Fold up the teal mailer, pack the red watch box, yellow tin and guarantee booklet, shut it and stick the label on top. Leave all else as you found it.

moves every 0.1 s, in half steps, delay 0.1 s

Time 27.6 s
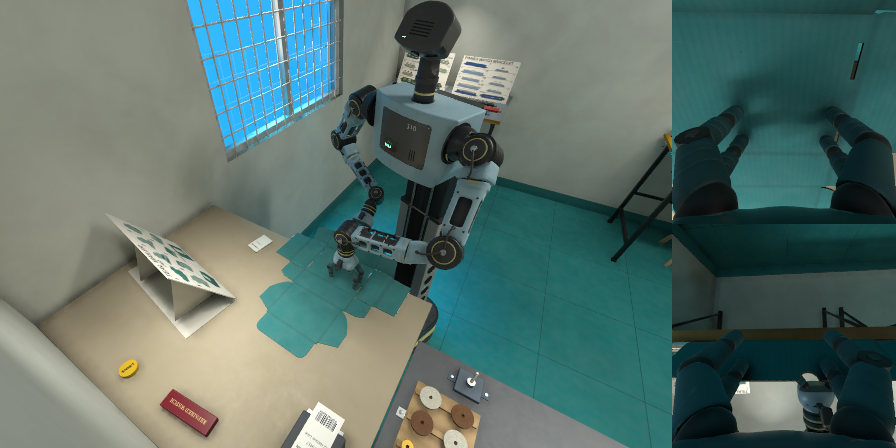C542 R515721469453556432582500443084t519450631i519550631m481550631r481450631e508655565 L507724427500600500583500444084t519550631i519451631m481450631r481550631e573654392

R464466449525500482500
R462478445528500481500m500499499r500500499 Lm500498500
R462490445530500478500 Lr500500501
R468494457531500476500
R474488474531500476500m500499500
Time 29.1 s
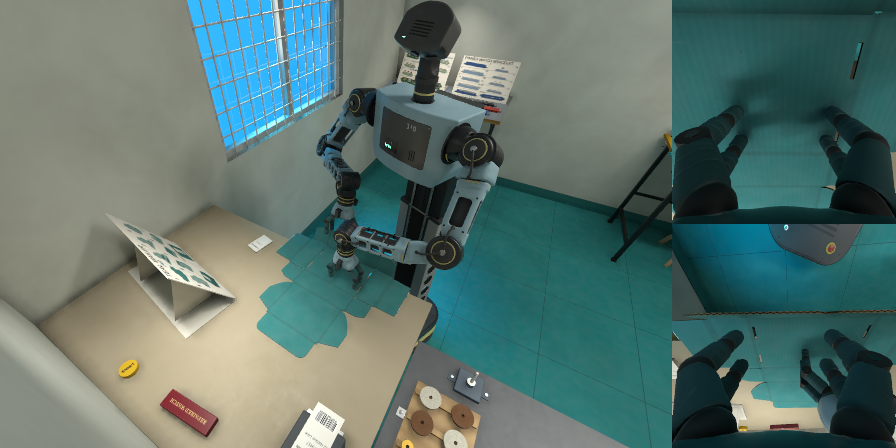C542 R503704463486597480582500443084t519450631i519550631m481550631r481450631e493657548 L507724427501600499583499444084t518550631i519450631m481450631r481550631e573654392

Li500497501
Lm500499500
Lt501499500r500500499
R498502499 Li500499500m500501500
Lt500496500i500506500m500507500r500494500
Lt500493500i500511500m500512500r500489501
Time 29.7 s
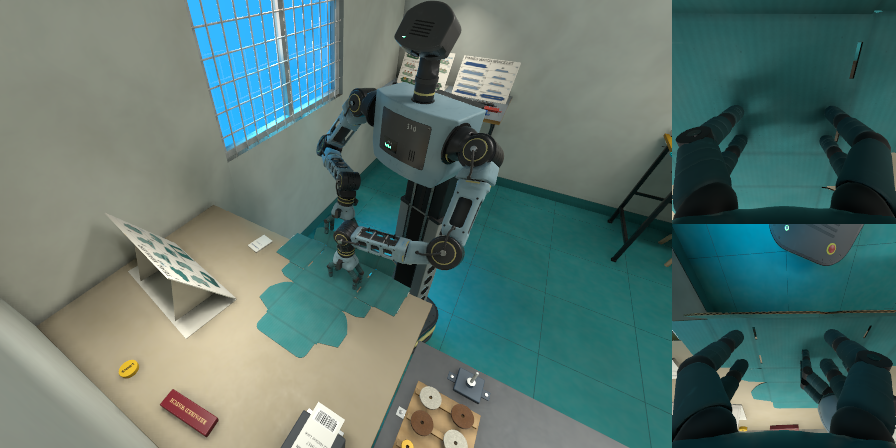C542 R503704463486597480582500443084t519450631i519550631m481550631r481450631e493657547 L507724426500600500582500443084t519550631i519450631m481449631r481550631e573654392

Lt500494501i500508501m500509501r500491501
Lt500496501i500506501m500505501r500494501
Lt500498501i500504501m500502501r500496501
L504500498t500499500i500502500m500501500r500498500
L506474499m500500501r500499500
L508440493504490501500t500494500i500509500m500507500r500492500
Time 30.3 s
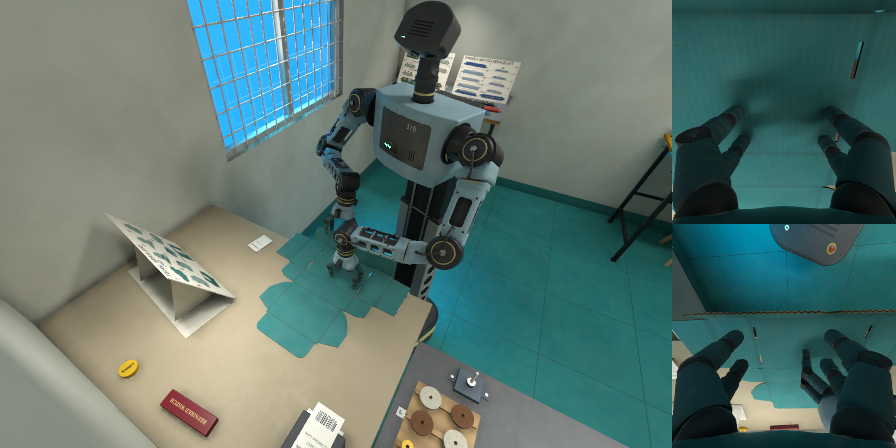C542 R502704463486597480582500443084t519450631i519550631m481550631r481450631e493657547 L507724426500600500582499443082t519549631i519451631m481453631r481548631e573654392

L513408487510474503500t500499500i500501500m500500499r500501500
L520404475519454505500t500498500i500503500m500502500r500497500
L529414464526436506500i500498500m500499500r500501500
R505500484505500497500 L532432456533426503500t500497500i500504500m500504500r500496500
R512502456515500491500 L535446453537420501500t500494500i500509500m500510500r500491500
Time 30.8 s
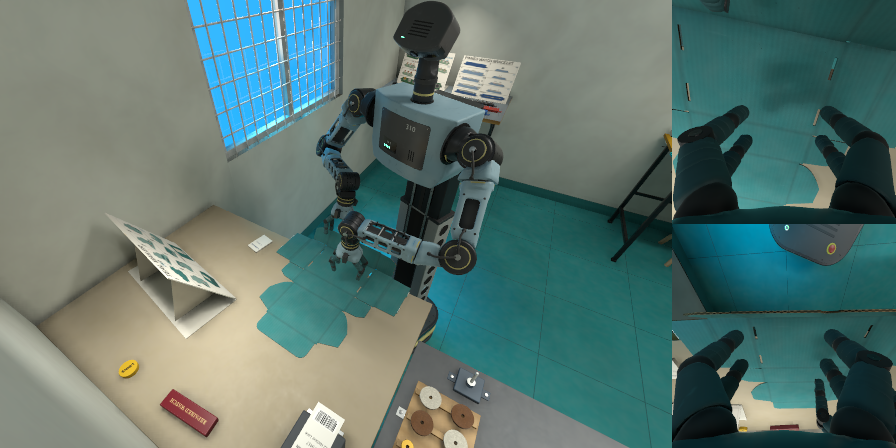C542 R502704463486597480582500443084t519450631i519550631m481550631r481450631e493657548 L510707423497600509593506465074t519546631i519456631m481455631r481545631e581652385

R519510425522500485500 L534458451538420500500t500498500i500503500m500503500r500496500
R526520406530500478500 L537464447540420498500i500499500m500499500r500501500
R524538415528498481500 L538466446542420498500t500499500i500498500m500498500r500502500e593470479
R517558447517498488500 L538468446545422498500t500499500r500501500e595464484
R509572479 L536470445547424499500t500498500i500503500m500503500r500496500
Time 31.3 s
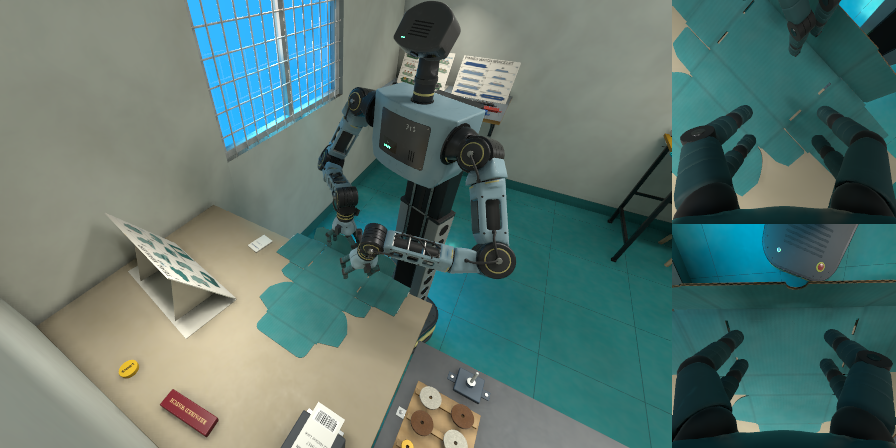C542 R506708448498600497582500443084t519450631i519550631m481550631r481450631e495663525 L517698413484593532596507527067t519542631i519459631m481459631r481541631e601648380

R503578500 L536472445550426499500t500494499i500510499m500510499r500489499
R501570506 L536474442551428500500t500497500i500504500m500504500r500496500
R501558506 L534480435556430501500t500490499i500514498m500514498r500487498
R500540503 L529486428559432503500t500498500i500499500m500499500r500501500
L525494420563434504500
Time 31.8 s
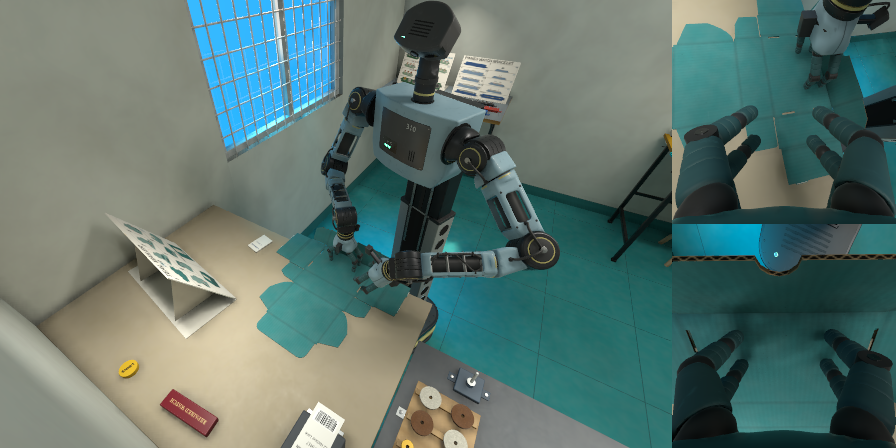C542 R507723445500600500582500443084t519450631i519550631m481550631r481450631e498664521 L524691400461577550567486573053t519536631i519467631m481467631r481533631e621639379

R500516503500500500500 L519502418567440502500t500501501i500497501m500497501r500503501
L512510415570444502500
R499516504495500503500i500501500r500502500 L500516416574450500500t500497500i500504500m500504500r500496500
R501516506484500510500 L491522421577454497500t500493499i500511498m500511498r500489498
R501516508475500519500 L471524444571464498500t500497499i500504499m500504499r500496499
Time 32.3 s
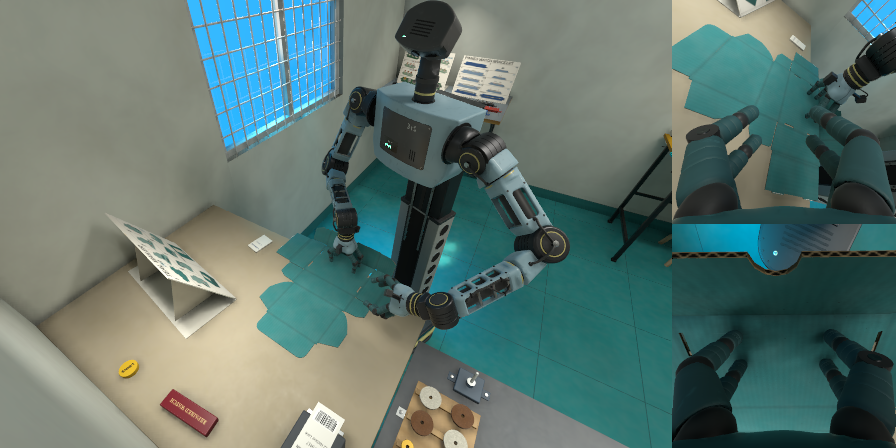C542 R507724445500600499582500443084t519449631i519549631m481549631r481449631e498664521 L528691382435547559531445578051t519534631i519467631m481467631r481533631e627641384

R501516508470500522500t500502501i500502500 L447524480560474499500t500491498i500513497m500513497r500487497
R501516508470500522500r500502501 L442520505542484498500t500500501i500497501m500497501r500503501
R502518507470500522500r500502501 L460512512i500496501m500496501
R501518506470500522500
R502518504470500522500
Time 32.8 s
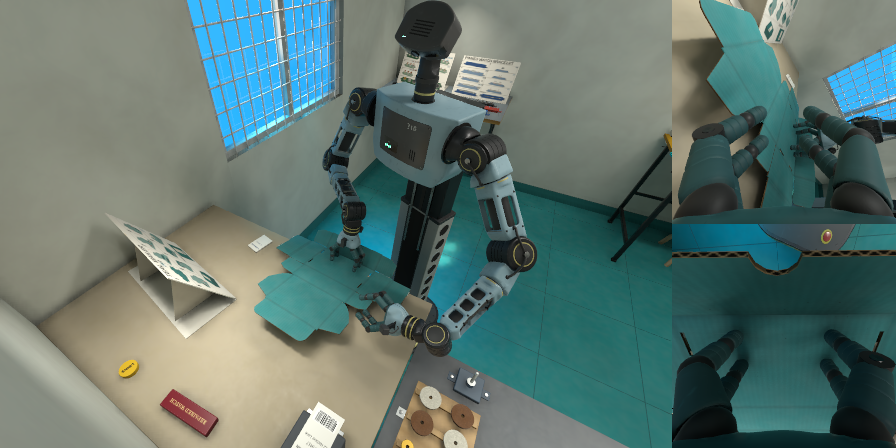C542 R508724446485596477583499444084t519450631i519550631m481550631r481450631e499664532 L519695377424523561517417553040t519528631i519473630m481473630r481527630e614651387

R500518503470500522500i500501501
R500520503471502523500
R499518502477500520500
R498516499487500513500
Rm500500501r500501500 L498502496
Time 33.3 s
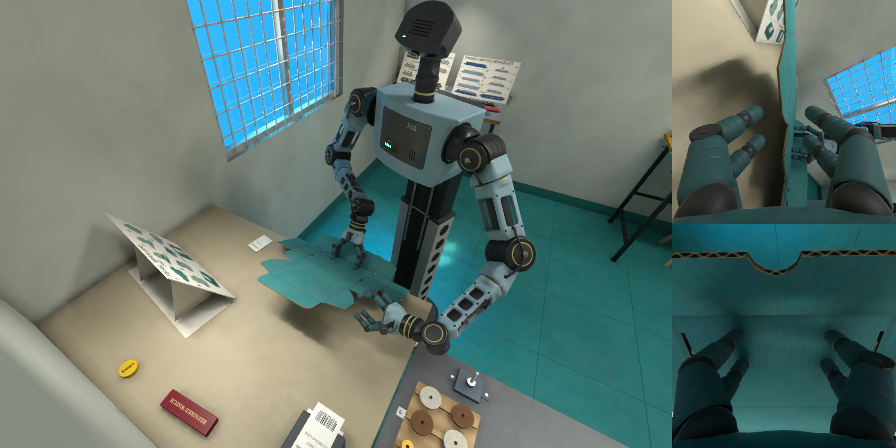C542 R508724447471584455583498444084t519450631i519550631m481550631r481450631e502663543 L518695377424524560517417553043t519529631i519470631m481470631r481530631e614652388

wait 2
Ri500502501
hold
Rt499502500
L498504496
Rr500501500 L498506493
